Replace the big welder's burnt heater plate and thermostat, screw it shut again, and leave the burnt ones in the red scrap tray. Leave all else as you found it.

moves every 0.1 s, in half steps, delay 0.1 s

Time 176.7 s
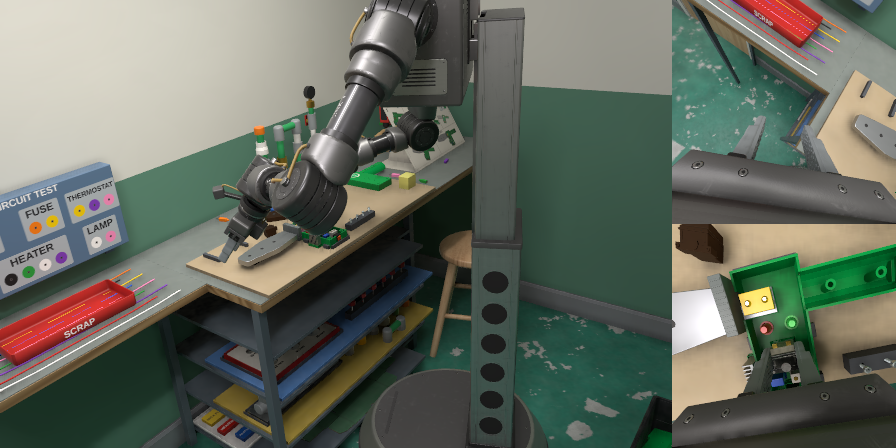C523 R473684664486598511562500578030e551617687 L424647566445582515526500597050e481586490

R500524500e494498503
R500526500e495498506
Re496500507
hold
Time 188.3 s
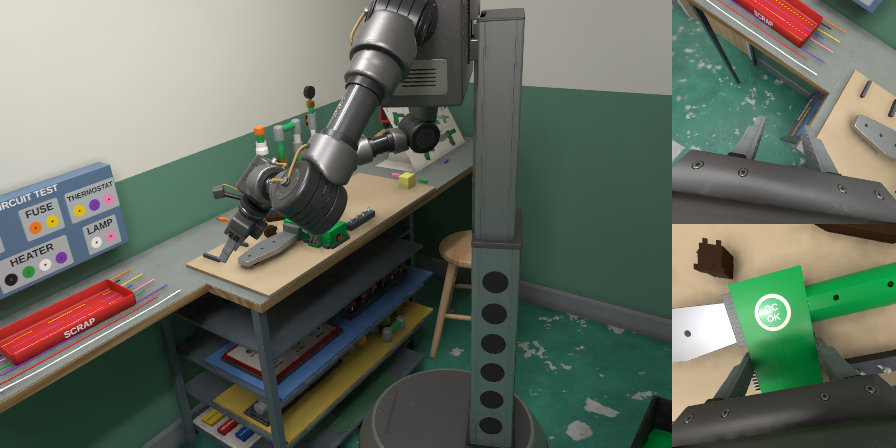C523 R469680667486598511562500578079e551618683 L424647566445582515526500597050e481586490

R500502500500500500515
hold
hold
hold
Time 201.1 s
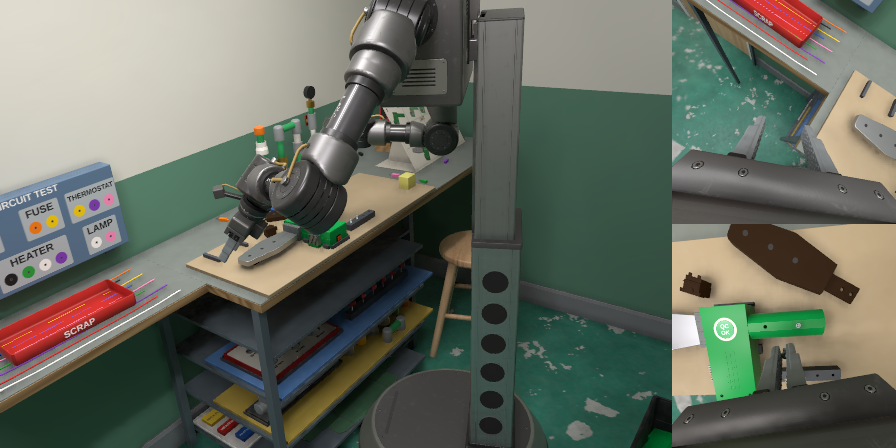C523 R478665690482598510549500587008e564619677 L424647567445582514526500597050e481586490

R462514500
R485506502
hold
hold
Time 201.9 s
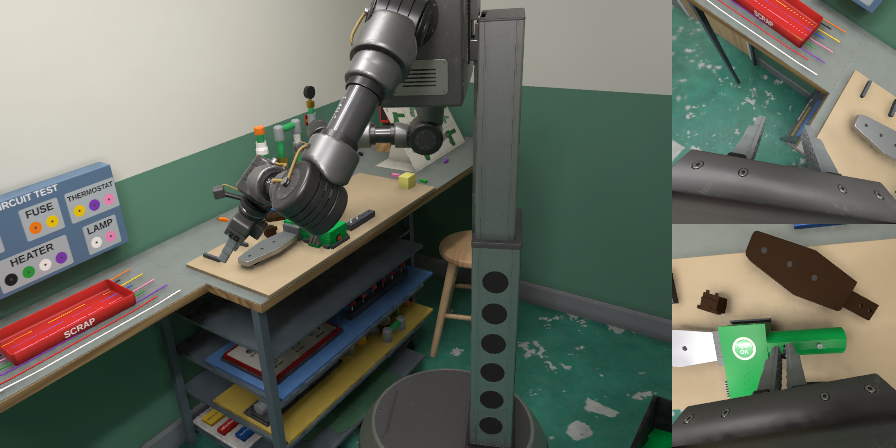C523 R469667689482598510549500587008e556618680 L424647566445582515526500597050e481586490

R499520501510502498500
R501518501
R501512499500500500500
hold
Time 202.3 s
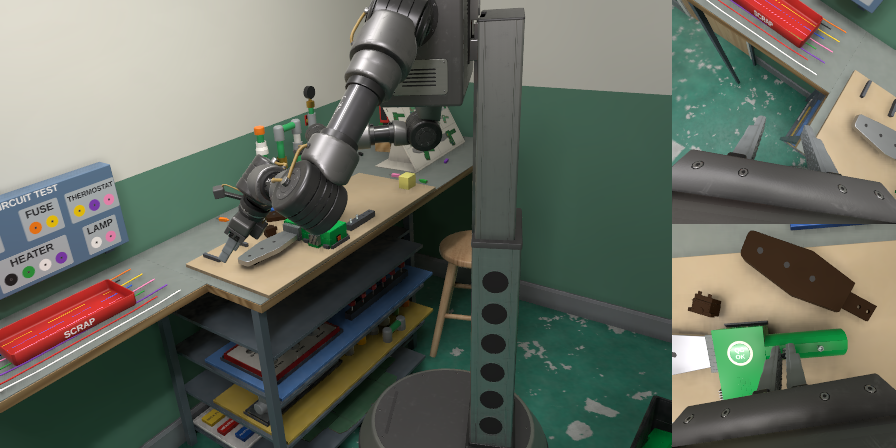C523 R469670690483597515550495587008e555617688 L424647566445582515526500597050e481586490

hold
hold
hold
R500518500
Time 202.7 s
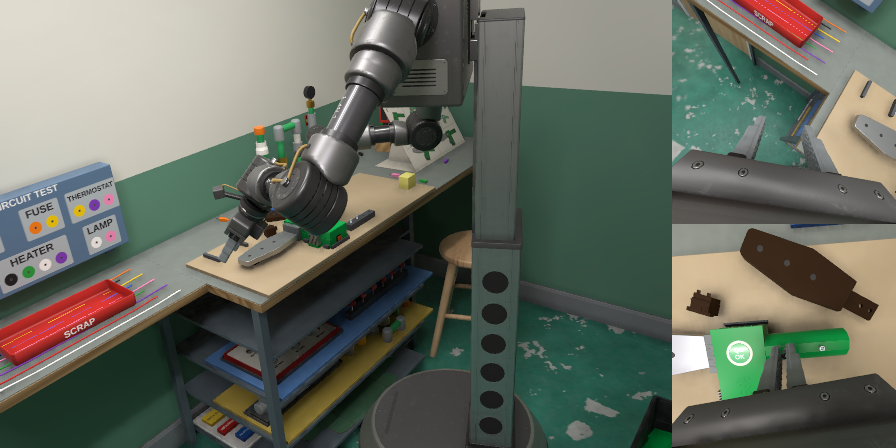C523 R469670689483597516550495586008e555617688 L424647566445582515526500597050e481586490

R500536500499500499514
R500534500
R500516500500500500500
hold
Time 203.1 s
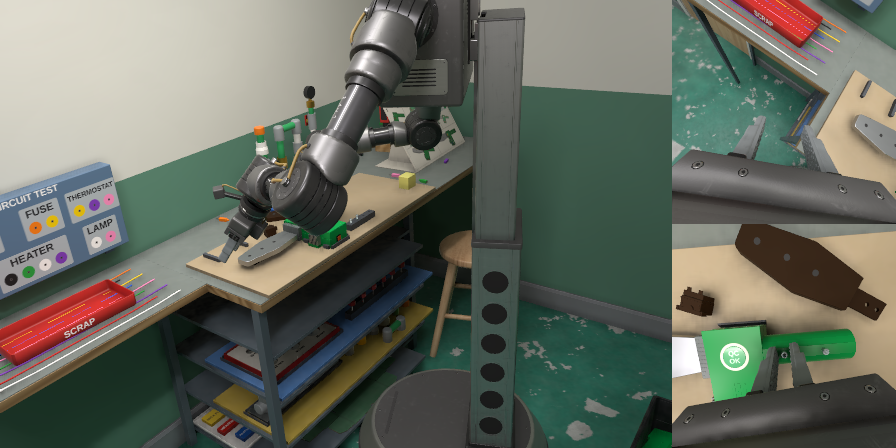C523 R469675689484597515550495586021e555617689 L424647566445582515526500597050e481586490

R501500499
R517484497
R537470493497500500500
R570470489496498502500
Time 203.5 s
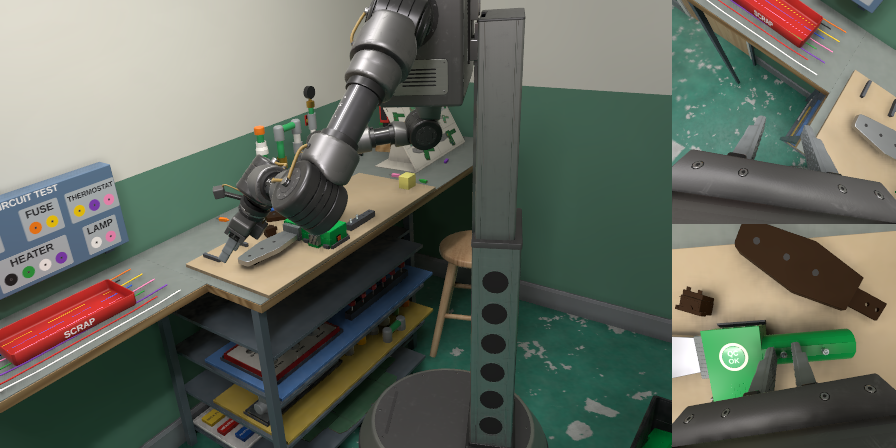C523 R470674689483597515550495587022e556617689 L424647566445582515526500597050e481586490

R599486485496498502500
R618498484496498502500
R618506484
R596526488494500500500
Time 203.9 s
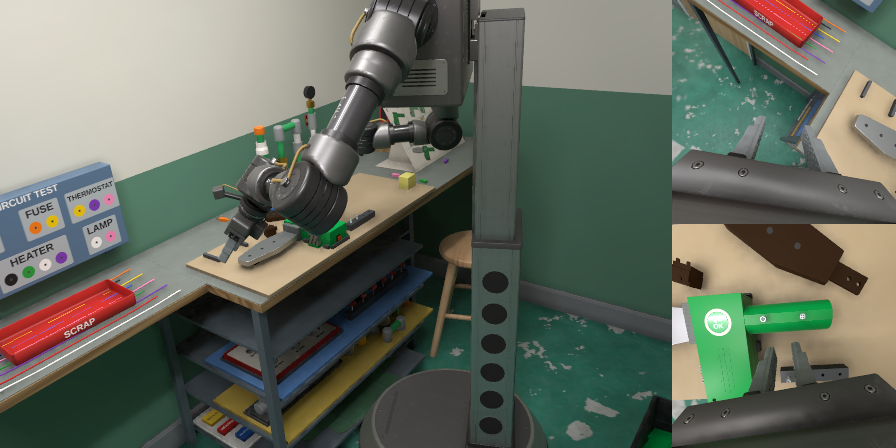C523 R486670687482598513549498587022e572617686 L424647566445582515526500597050e481586490

R569548490e561480535
R537560496e524486544
R514554499500498500500
R503536500
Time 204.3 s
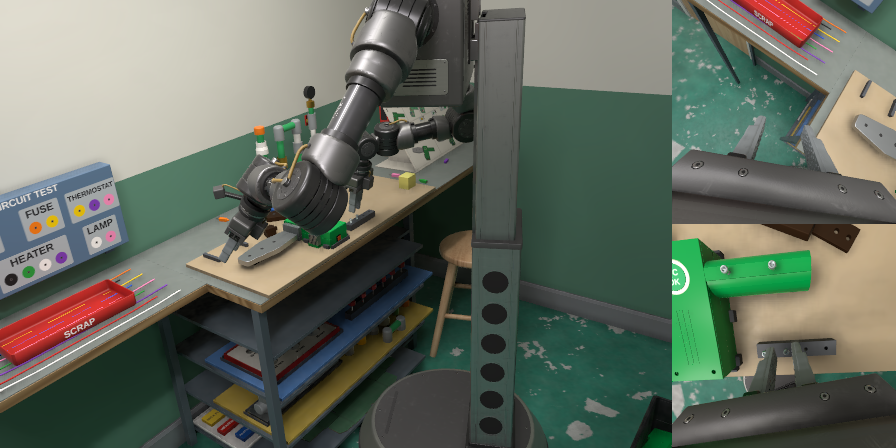C523 R500677685482598510549500587022e586613691 L424647566444582515526500597050e481586490

hold
R501502499
hold
R500500500500500500478
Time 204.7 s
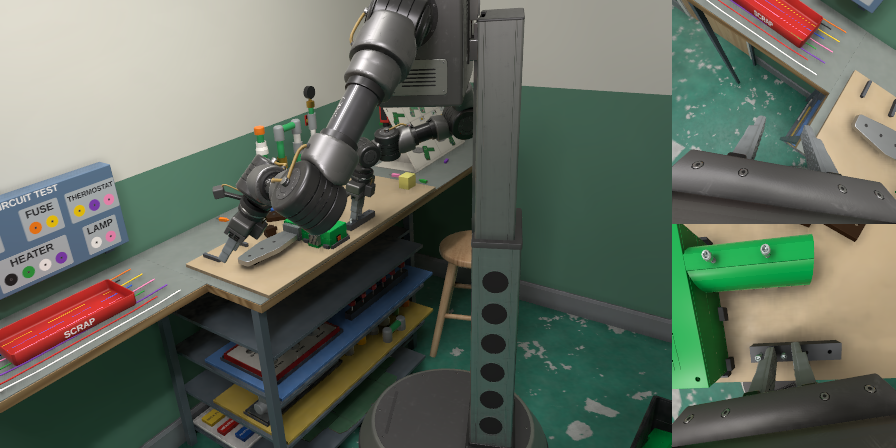C523 R500682685481598510548500588022e585613694 L424647566445582515526500597050e481586490

hold
hold
hold
hold
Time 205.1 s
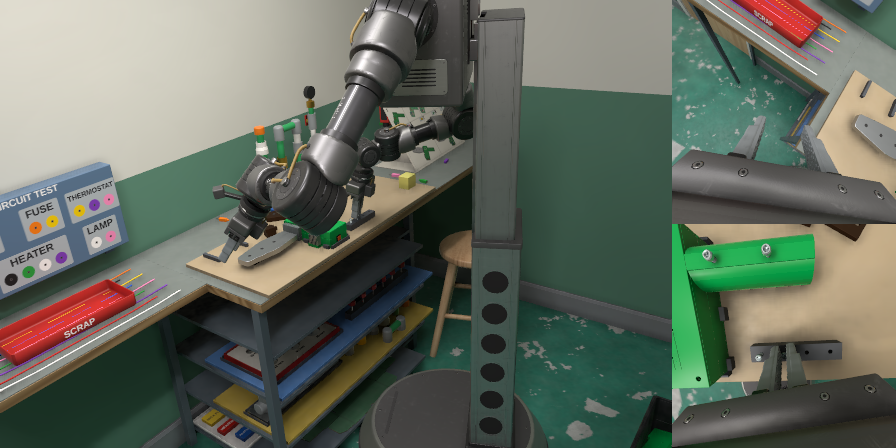C523 R500682685481598510548500588008e585613694 L424647566445582515526500597050e481586490

hold
hold
R500500500
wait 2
R500474500
R499444499
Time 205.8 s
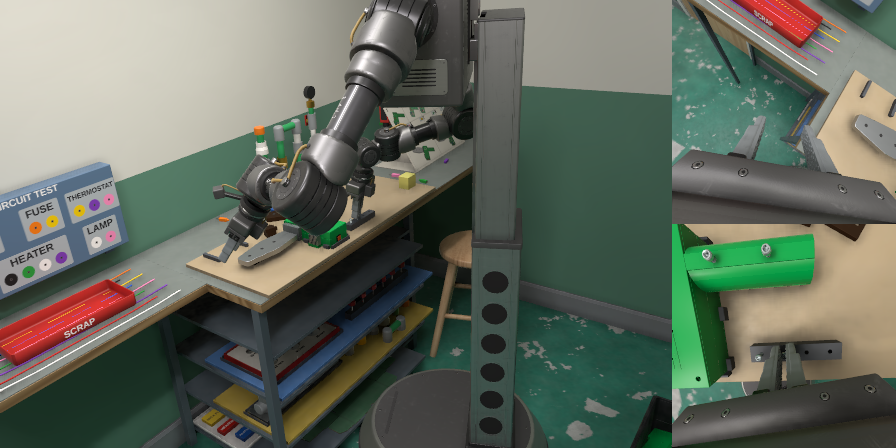C523 R500682685482598510548500587008e585613694 L424647566445582515526500597050e481586490

R497416494
R491410483
R473432456
R452462428
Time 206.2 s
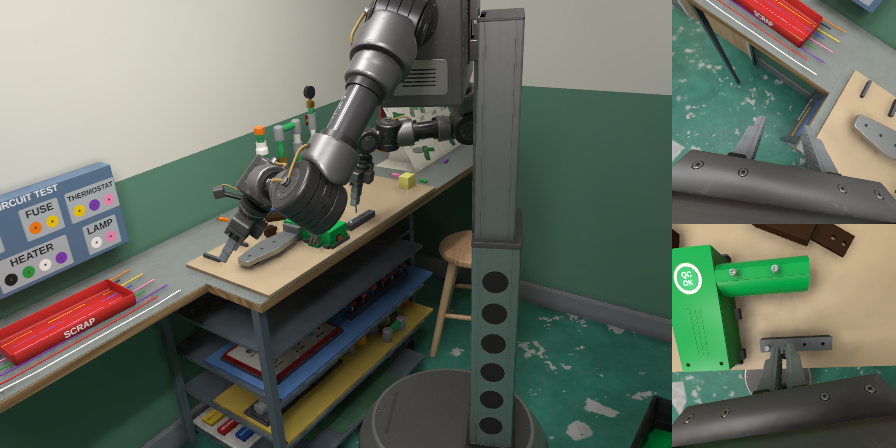C523 R500671684481598510548501588008e587615682 L424647566445582515526500597050e481586490

R439490410501500499500
R437500403
R437502398
R440502397
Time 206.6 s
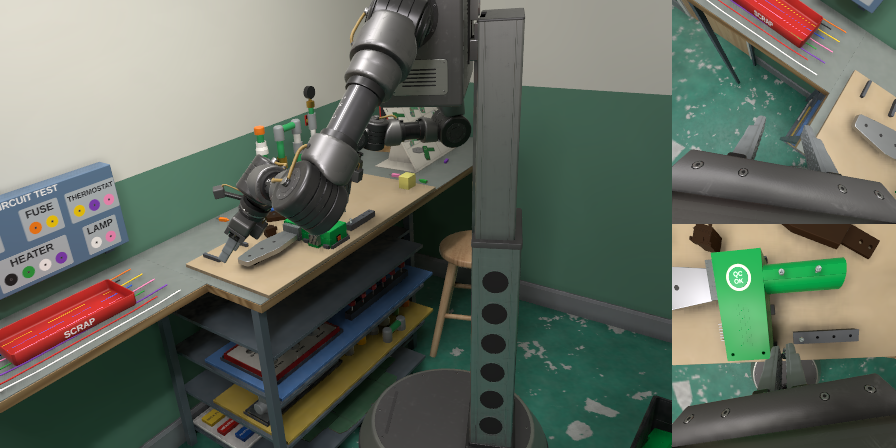C523 R490664669482598511549499587008e573617688 L424647567445582514526500597050e481586490

R449508411
R459514435
R476514464
hold
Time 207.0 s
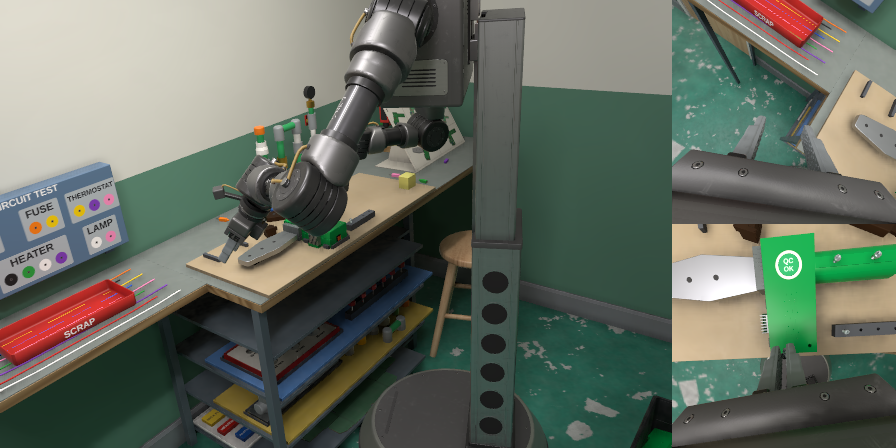C523 R481665653482598511549499587008e556618686 L424647566445582515526500597050e481586490

hold
R503500500
hold
R500504500503500500500
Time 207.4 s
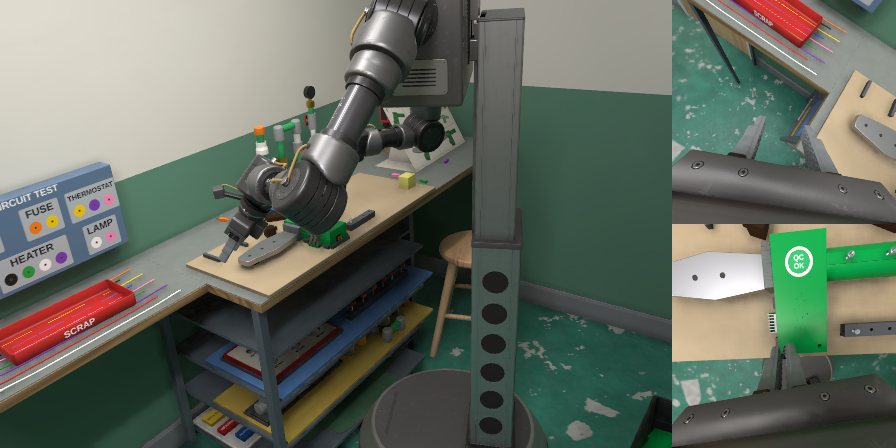C523 R479667650482598510549500587008e554618685 L424647566445582515526500597050e481586490

R500510500507500498500
R500516503508500497500
R500516503
R501514501
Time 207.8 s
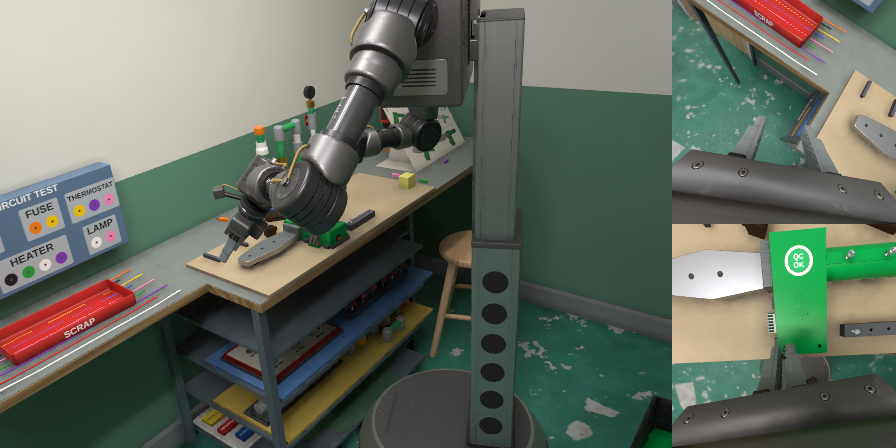C523 R479668650483598514548496587008e552617687 L424647566445582515526500597050e481586490

hold
hold
hold
R500520500
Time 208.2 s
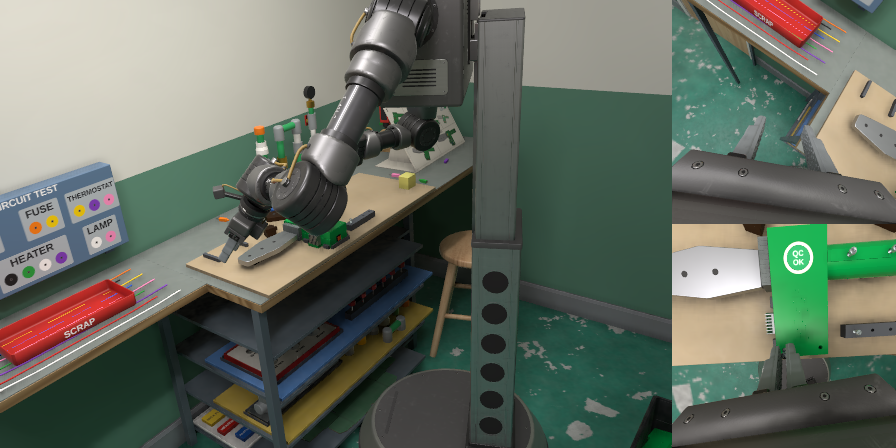C523 R479670650483598514549496587008e551617687 L424647566445582515526500597050e481586490

R500536500501500501514
R500534503
hold
hold
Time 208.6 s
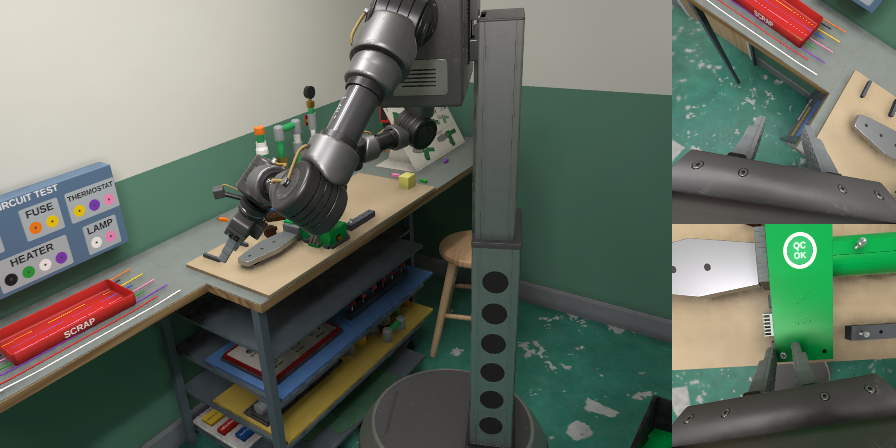C523 R479675650483597515548495587022e549617690 L424647566445582515526500597050e481586490

R501500501
R509484514
R520468532499500499500
R536468561497500500500
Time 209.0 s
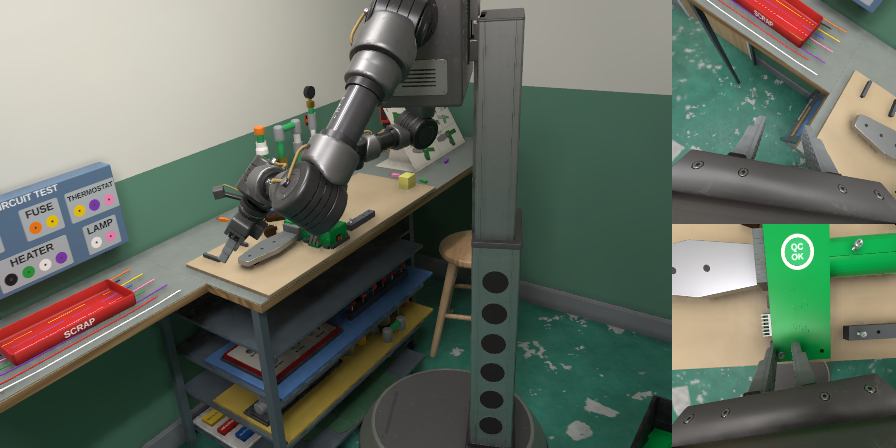C523 R480673652483597515549496587022e550617690 L424647566445582515526500597050e481586490

R554486591497500500500
R563498602496500502500
R560506603496500502500
R550526585
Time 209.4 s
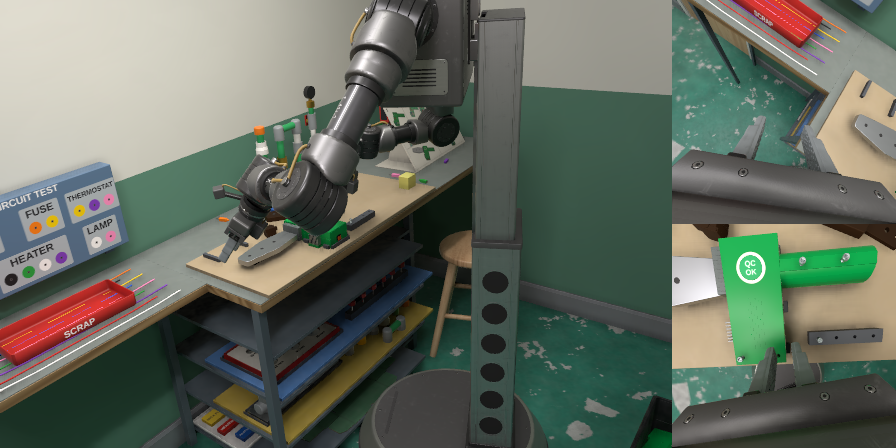C523 R489670668482598511548499587022e567616692 L424647566445582515526500597050e481586490

R535548560499500501500
R518558533e509486546
R508554515e489488544
R500534506e484492532
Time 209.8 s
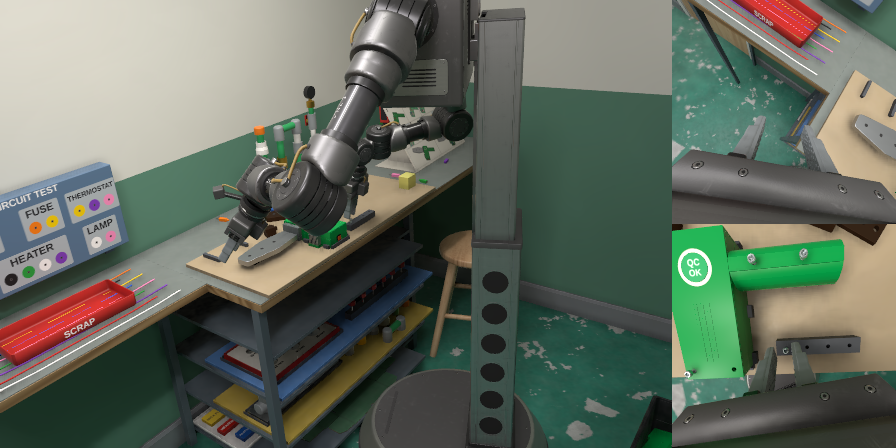C523 R495679678482598510548500588022e578614696 L424647566445582515526500597050e481586490

Re493498510
R500502497
hold
hold
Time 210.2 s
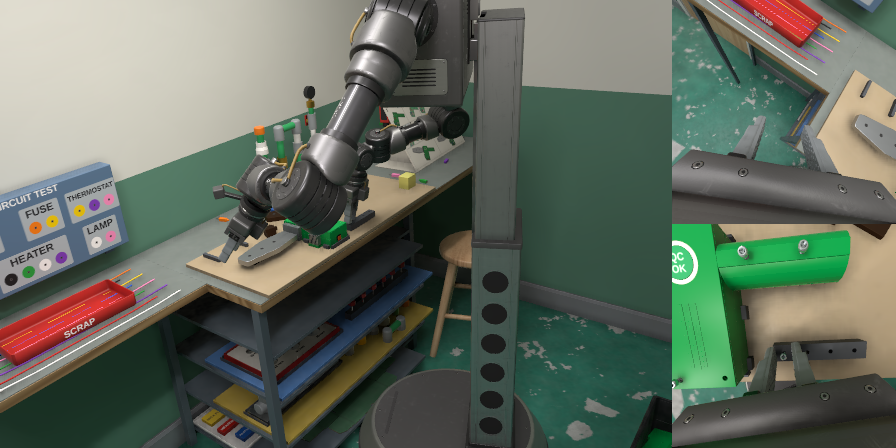C523 R495682678482598511548500588022e576613700 L424647566445582515526500597050e481586490

R500500500500500500478
hold
hold
hold
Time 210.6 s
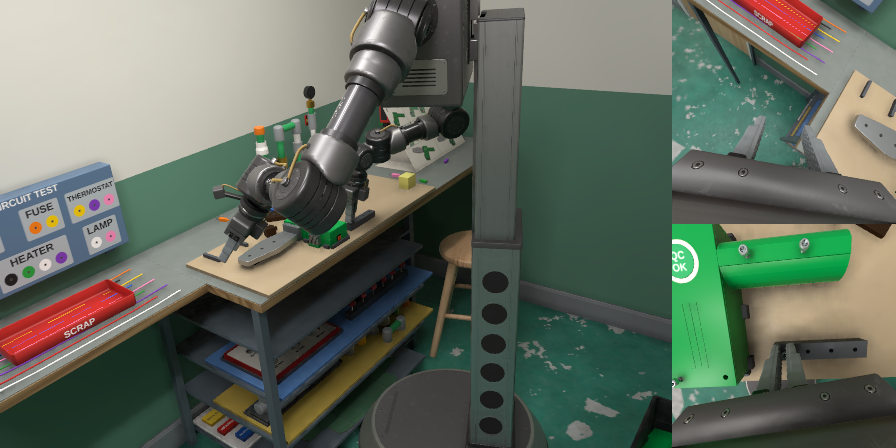C523 R495682678482598511548500588008e576613700 L424647566445582515526500597050e481586490

R500500500
hold
hold
R500474500
R499444499
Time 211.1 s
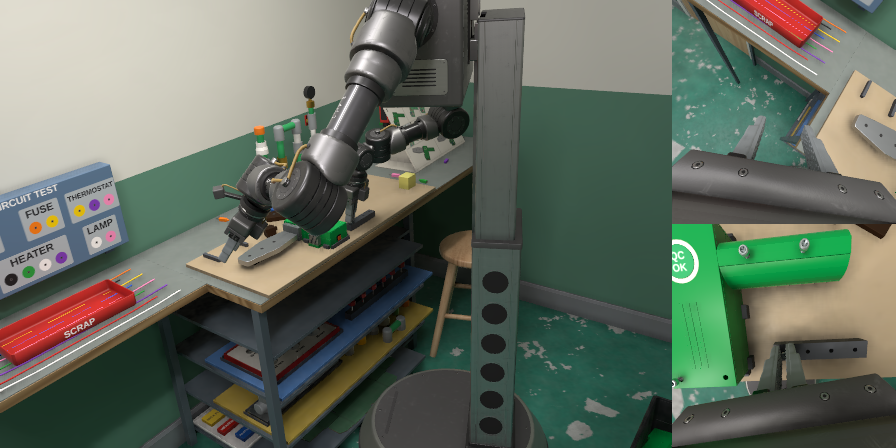C523 R495682678482598511548500588008e576613700 L424647566445582515526500597050e481586490

R497416494
R494410483
R480432454
R463462425
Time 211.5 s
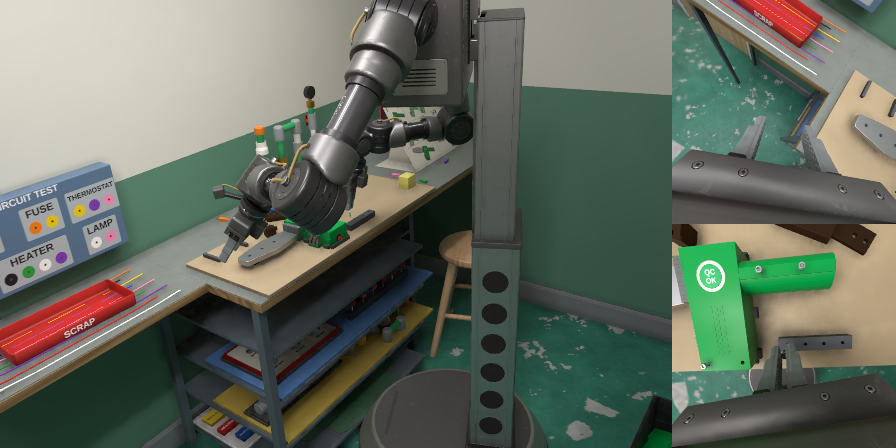C523 R495669677481598510548500588008e580616687 L424647566445582515526500597050e481586490

R459496418
R466514433499500499500
R483516460
R495508482
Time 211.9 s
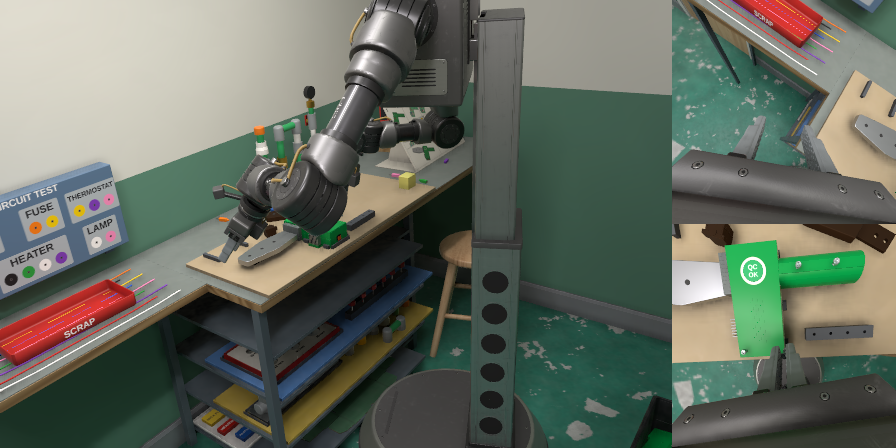C523 R488666664482598511549499587008e569617688 L424647566445582515526500597050e481586490

hold
hold
hold
R499506501503500500500
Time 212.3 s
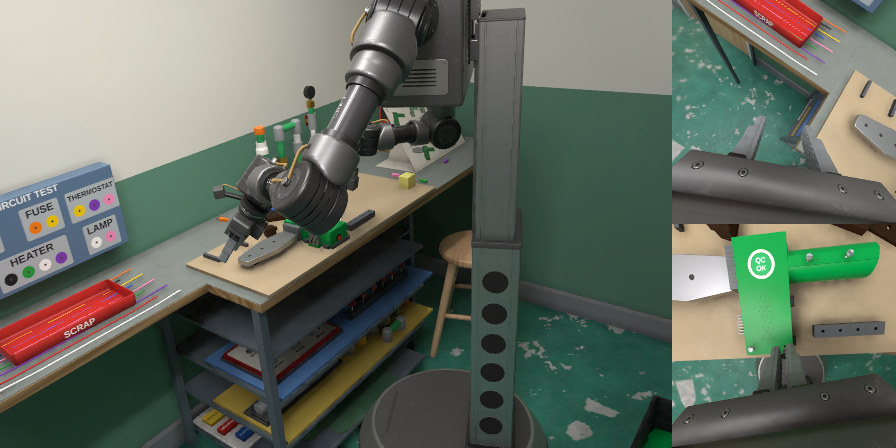C523 R488667661482598510549500587008e567617688 L424647566444582515526500597050e481586490

R499514501506500500500
R499518501
R500516503
R501510501
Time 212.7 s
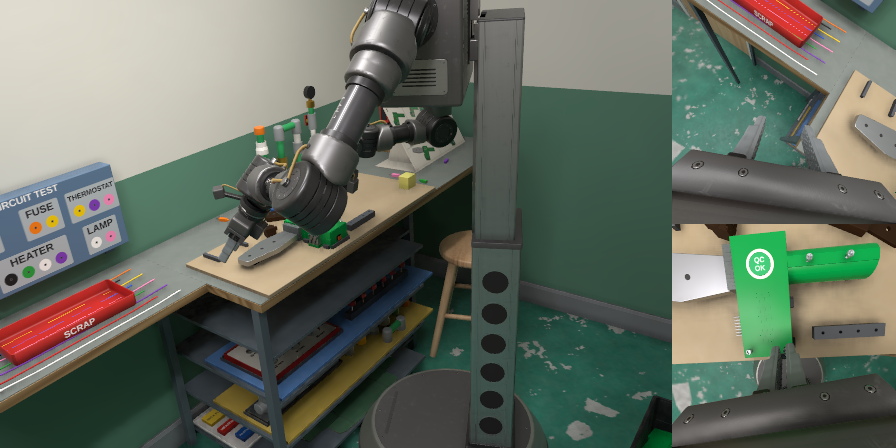C523 R487669661482597513549498587008e564617692 L424647566445582515526500597050e481586490

hold
hold
hold
R499520499 L508500515500500500534
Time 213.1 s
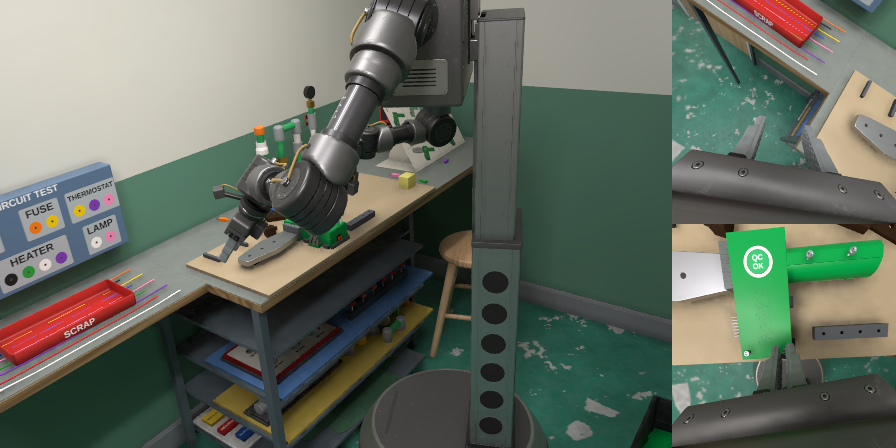C523 R488670662482598513549498587008e564616692 L424647566445582515526500597050e481586490

R500536500500500500514 L518500530
R500534500 L524500539
R500512503499500501540 L520500535
R495472512500502503540 L512500519
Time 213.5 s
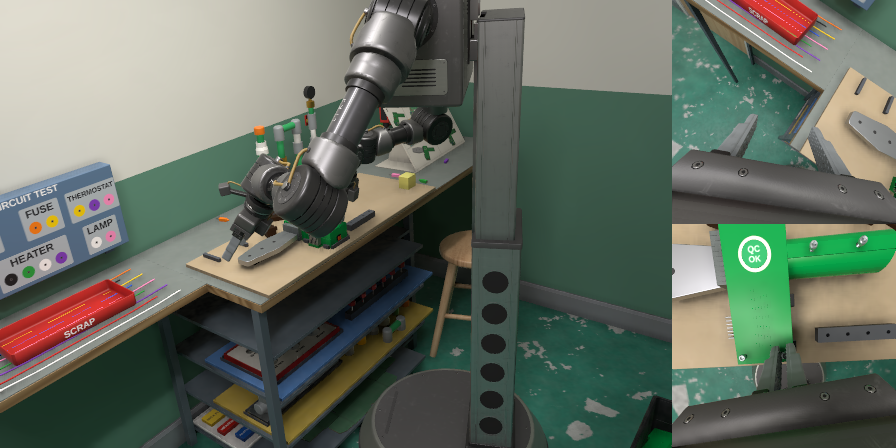C523 R488675662482598513549497587015e562616696 L427647571445582515526500597079e482588492

R488440527503502506540 L506500508
R478418553505506510540e523504481
R470414576508508512528e521502489
R464414592509508517500e514500494
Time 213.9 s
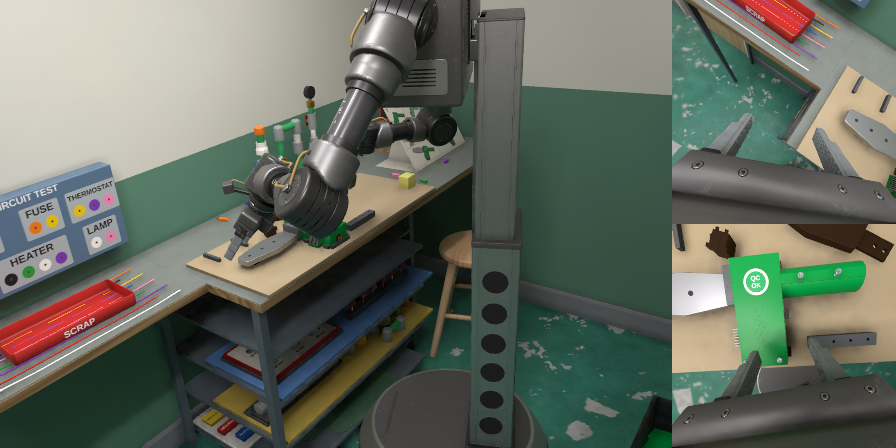C523 R485664668478596515551498586074e565616694 L428647573445582515526500597084e482590494

R462414596509508517500e506500497
R462414596509508517500e497500497
R462414593510510515500e490502496 L500500500
R462414591510508515500
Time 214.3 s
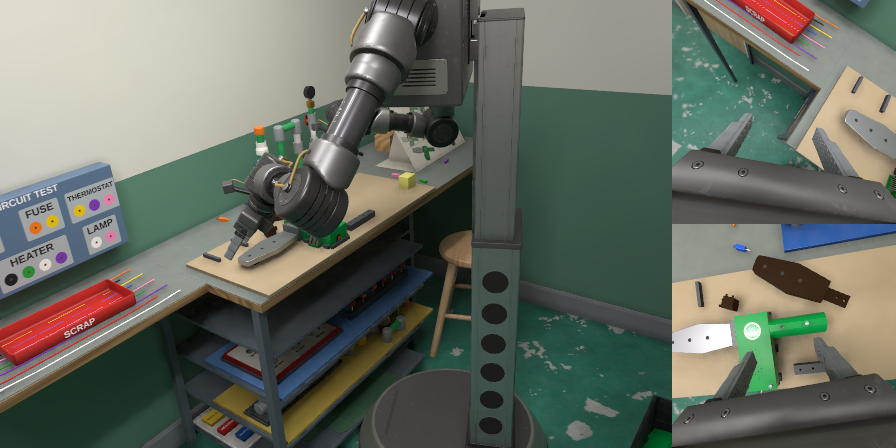C523 R478648686469593521555500583080e567617691 L428647573445582515526500597084e482590494

R462416591510508515500
R468424582509508514500
R474438569508508512500
R485462543506504508500
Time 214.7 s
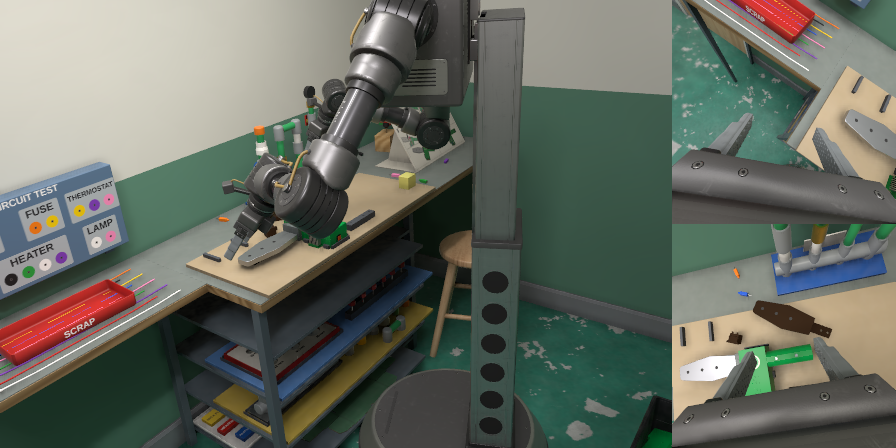C523 R472633702462588528560500580080e563617689 L428647573445582515526500597084e482590494

hold
hold
hold
hold
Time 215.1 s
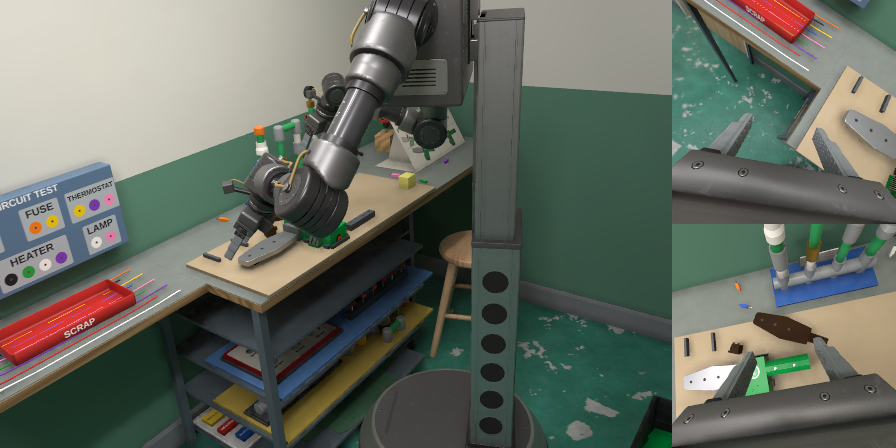C523 R470630705460587530560500580080e561617691 L428647573445582515526500597084e482590494

R500500500 B500500502
B500500509
B500500519
B500500530
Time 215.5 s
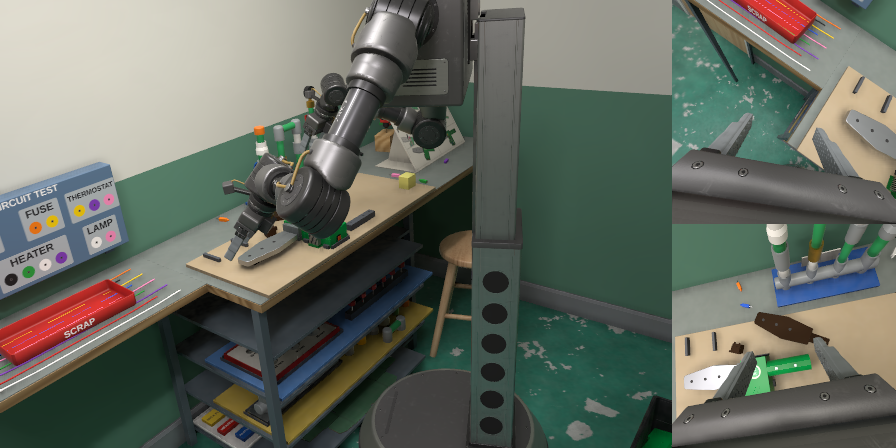C523 R469630704460587530559500581080e560617691 L428647571444582514525500597084e482590494

L501500496 B500500540
R499498496 B500500549
B500500557
R499500498 B500500565
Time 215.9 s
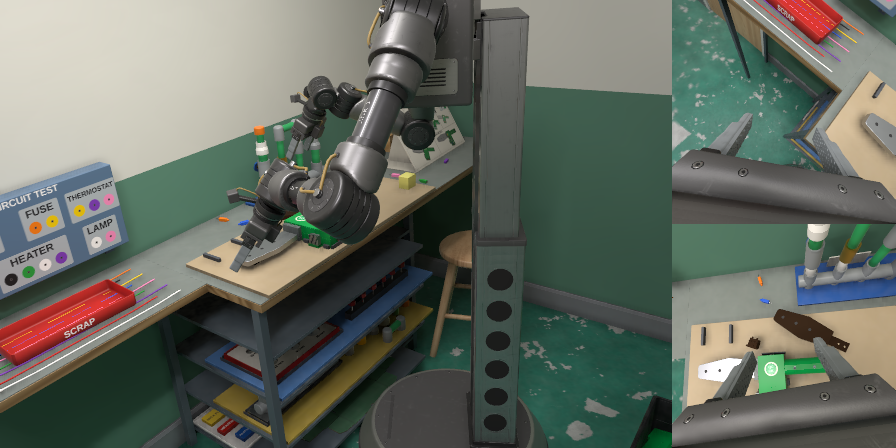C523 R457630692456587525549500587080e551617690 L433647556443582507513500599084e495590486

B500500571
L500500497 B500500577
B500500581
B500500584
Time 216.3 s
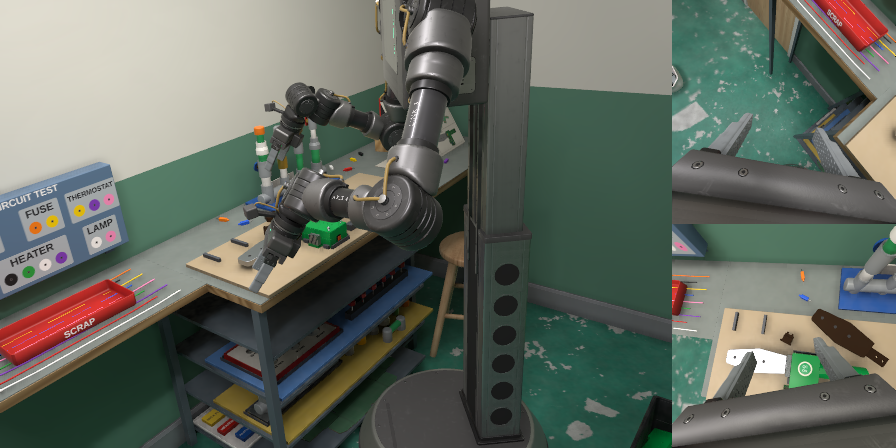C523 R441630669452587515530500595080e534617687 L446647530443582495492500600084e519589475

B500500586
B500500586
R500500500 B500500586
B500500584
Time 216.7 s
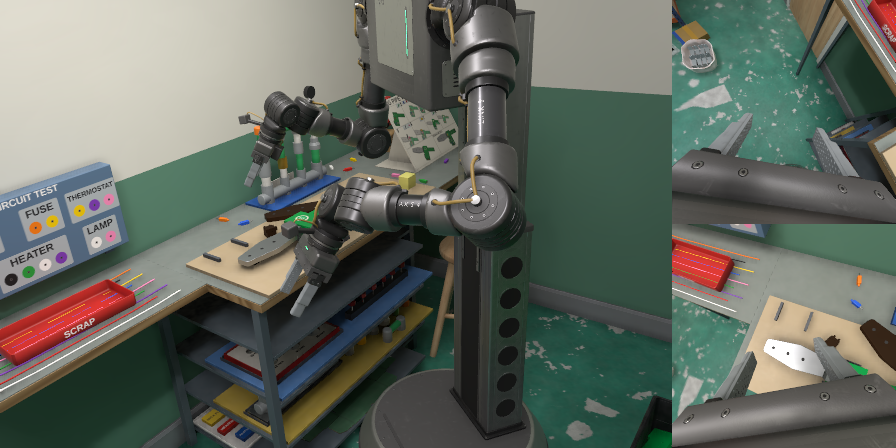C523 R429630639450587503507500600080e515617678 L467647505446582482469500595084e552589469

B500500581
B500500575
B500500570
B500500563
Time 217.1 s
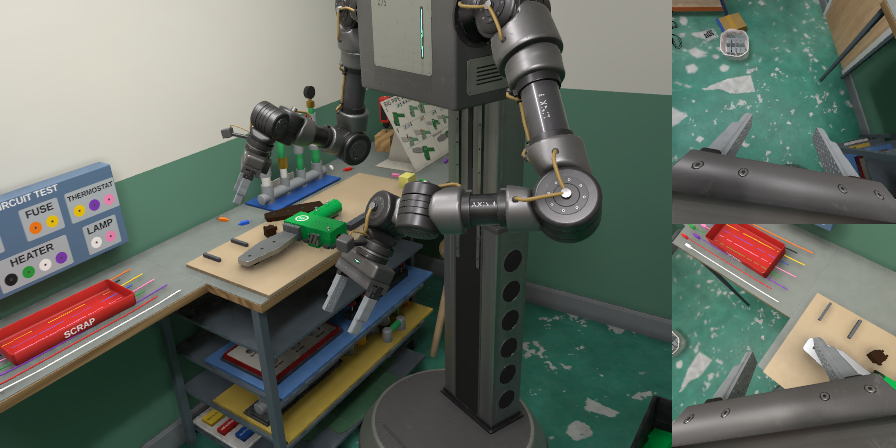C523 R425630608451587492484500599080e499617666 L492647487451582470448500585084e583589471

B500500554
R500500502 L498498502 B500500546
B500500537
B500500527
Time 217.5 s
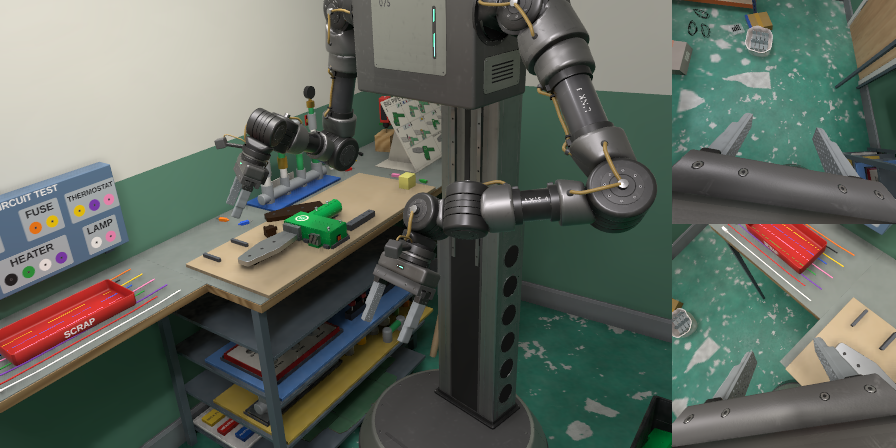C523 R426630588452587485469500595080e490617655 L510647478456582463436500577084e604589476

R500500502 L498500502 B500500517
R499500504 B499500507
B493500506
B482500511
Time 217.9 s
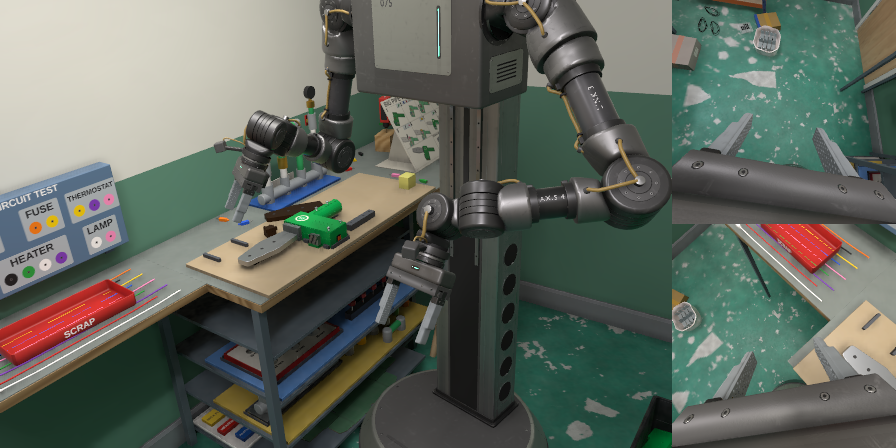C523 R427630583453587483465500594080e487617651 L516647476458582461433500574084e611590479

B469499520
R507494503 B457499528
B447498534
B440498539
